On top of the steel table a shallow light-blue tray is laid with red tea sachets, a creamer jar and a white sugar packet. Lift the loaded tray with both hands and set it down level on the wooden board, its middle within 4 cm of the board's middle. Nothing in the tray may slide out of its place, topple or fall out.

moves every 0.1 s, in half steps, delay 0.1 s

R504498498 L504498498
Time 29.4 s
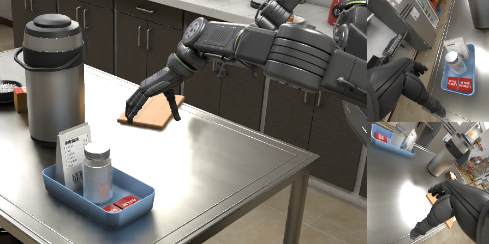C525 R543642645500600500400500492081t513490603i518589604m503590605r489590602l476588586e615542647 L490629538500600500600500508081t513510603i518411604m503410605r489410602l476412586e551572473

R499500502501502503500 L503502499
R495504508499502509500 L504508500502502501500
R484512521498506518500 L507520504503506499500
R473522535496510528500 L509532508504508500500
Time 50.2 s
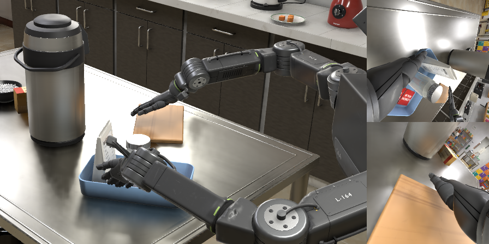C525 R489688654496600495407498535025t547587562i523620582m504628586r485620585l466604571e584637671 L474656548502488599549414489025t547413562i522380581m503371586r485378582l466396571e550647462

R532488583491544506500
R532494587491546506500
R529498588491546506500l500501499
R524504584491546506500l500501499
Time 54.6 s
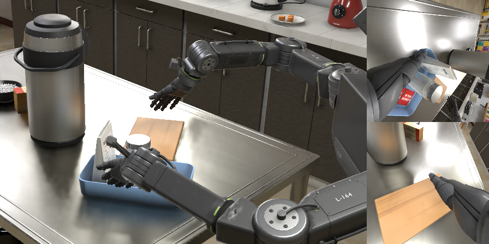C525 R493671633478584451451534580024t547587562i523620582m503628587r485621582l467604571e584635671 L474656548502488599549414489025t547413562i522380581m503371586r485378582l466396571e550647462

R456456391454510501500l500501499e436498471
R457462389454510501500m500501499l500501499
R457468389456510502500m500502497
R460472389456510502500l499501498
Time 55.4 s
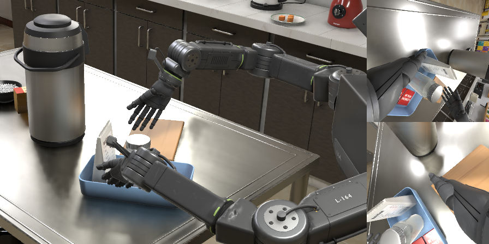C525 R479660598470550419459570558024t547587562i523620582m503627588r485621582l466603572e565636661 L474656548502488599549414489025t547413562i522380581m503371586r485378582l466396571e550648462

R485496435466508502500
R493498455476504501500l500501498
R499498476486502500500
hold
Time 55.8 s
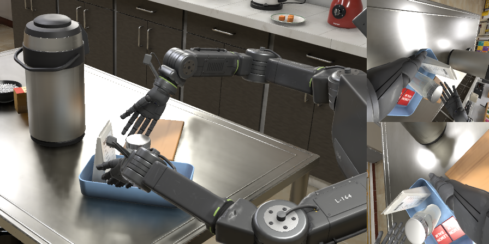C525 R476659587467535412461579546024t547587562i523620582m503627588r485621582l466604571e561639657 L474656548502488599549414489025t547413562i522380581m503371586r485378582l466396571e550648462

Rl500501499
Rl500501499
hold
Rl500501498
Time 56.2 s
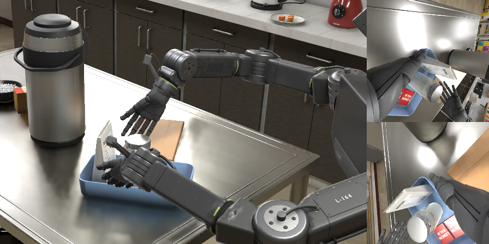C525 R476659587467533412461580545024t547587562i523620582m503627588r485621582l467604571e561640657 L474656548502488599549414489025t547413562i522380581m503371586r485378582l466396571e550648462

hold
R501500498 L503500499
R502512497l500501499 L504512500501500503500
R503528492l500501499 L507526504501498503500
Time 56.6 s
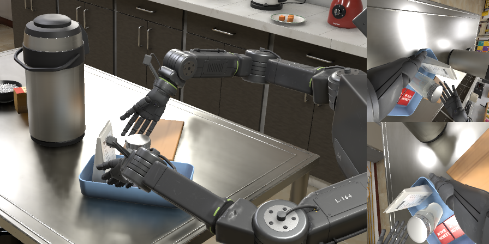C525 R476659587466533412461580545024t547587562i523620582m503627588r485621582l467603572e561640657 L474656548502488599549414489025t547413562i522380581m503371586r485378582l466396571e550648462

R501548487 L508546510501498503500
R500560481l499501498 L507560514500498504500
R499560476 L508560522
R498552473500502500500 L510552525501500506500
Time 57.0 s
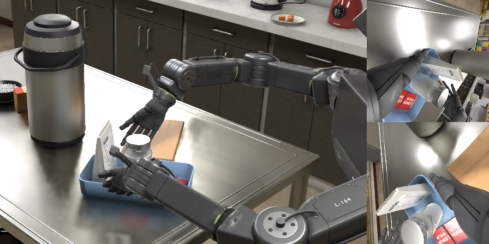C525 R475666585467533412461580545024t547587562i523620582m503627588r485621582l467604572e561642657 L475663549501488599551415489025t547413562i522380581m503371586r485378582l466396571e551651462

R499534468l500501499 L509534530
R500518467l500501499 L509518530
R499506464 L512502534
R499500461l500501498e477502476 L513492535
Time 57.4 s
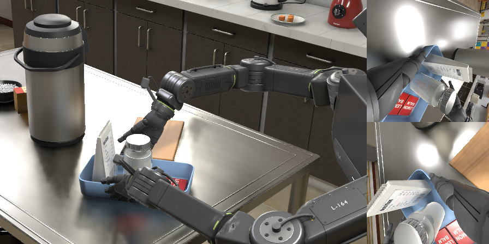C525 R475672580466533412461580545024t547587562i523620582m503627588r485621582l466604571e559645654 L476669554502488599553416489025t547413562i522380581m503371585r485378582l466396571e551655465

R496498462m500501498e477500476 L517486537m500501501
R496498462e477498476 L517484537
R497500465i500498503m500496504r500499502l500499500 L515486536i500501501m499505507r498504505
R497498467m500496504r500499502 Lm498507510r498505507l500501501
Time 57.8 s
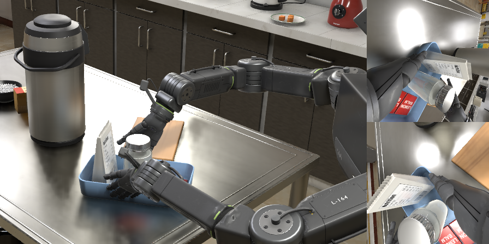C525 R474672577465536414462579548028t547587562i523624577m504632581r485624578l466605569e557645652 L477668558499491600553416493030t547413562i523377578m505365577r487372574l467395569e550653465

R499496468r500498503 L512488526i500503504r497506509
R500492471i500496506m500495505r500495506 L511484524i500503504m498508511r497508510l499502502
R500482474i500495507m500494505r500494507 L512476522i500504505m497509512r497509512l499503503
R502470475i500494508m500494506l500497503 L514464523i500505506m497510513r497510513
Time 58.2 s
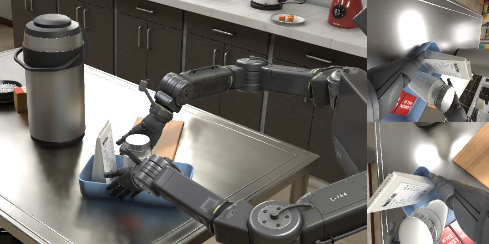C525 R474672576465538414463578550029t547587562i523625576m504633581r485625578l466606568e555644651 L477667558499494600554416495031t547413562i522375576m505364576r486371572l466394568e549650465

R504456476i500493508m500493506l500496504 L514450523i501506507m498512515r498511513l500503504
R505444477i500493509m500493507r501494507l500496504 L516440522m499513516r498512514l500503503
R505440477i500492509r501493508l500496504 L516436522i501506507m499514516r499513514l501503503
R504442476m501493508l500496504 L515436521i501506507m499514515r499513514l501503502
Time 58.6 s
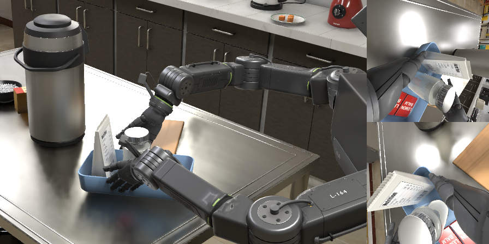C525 R474667576465538414463579550028t547587562i522625576m503632581r484625578l466606567e555643651 L477662558498494600553416496029t547413562i522378579m503366578r485373575l466396571e549647464

R501450477i501491510m501492509r502493509l500496504 L514446523i501506507m499514515r499513514l501503502
R502460475i501490510r502492509l500496503 L513454525i501506507m499514514r499513514l500501500
R502472475m501492510r502491510l500496503 L514466526i500506507r499514514l500500499
Ri501490511m501492510r502492509l500497503 L514476526m499513513r499514514l500500498
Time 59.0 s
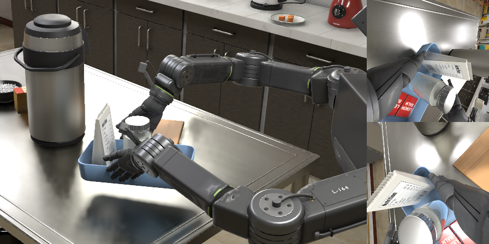C525 R474660576465538414463579550028t547587562i522624577m503631581r485624579l466606568e555640651 L477655557498495600553416496027t547413562i523379581m503367580r485375577l466398573e549643464

Ri501489512m501491510r502490510l500497502 Lm499514513r499514515l500499497
Rm501490511r502490511l500497502 Li500505506m499516516r499515515l500498496
Rr502489511l499497502 Li500506506m499517516r499515516l500498496
Ri500489512r502489511l499498501 Lm499519518r499517517l501498495
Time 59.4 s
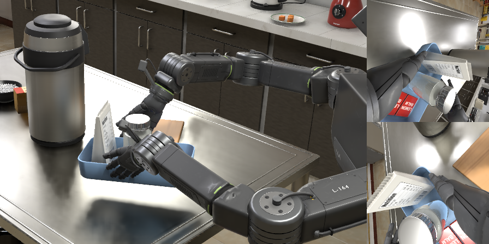C525 R474659576465538414463579550027t547587562i523623577m504631582r485624579l466606568e554640651 L477654557498495600553416497027t547413562i523379581m503367580r485375577l466397571e549643464

Ri500488512m501491509r502488512l499498501 Li500508508r499518517l501497495
Ri500488513m501491510l499498501 Li500505505m500520519r500520519l500497496
Ri500487513l499498500 Li500505506m500520519r500521519l499499498
Ri500487513r502488512l499499500 Lm500520519l499500500
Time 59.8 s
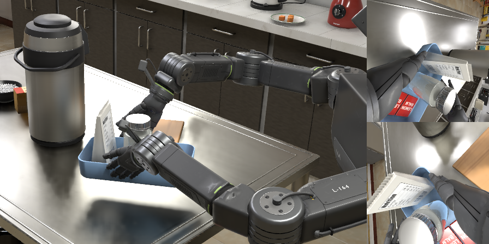C525 R474659577465538415463578550027t547587562i523623578m504631583r485623579l466606568e554639651 L476654557498495600553415497026t547413562i522380582m503369581r485376579l467394569e549642463

Ri500485515m500490511r502487513l499499499 Li501505504m500520518l500502502
R506492473488494504500m500489512l500496503 Li501504504r500520517l500502503
Rm500488513r501486514l500495505 Lm500518516r500520517
Ri499483516m500487513r501485515l500497504 Li501503502m500518516l500501501
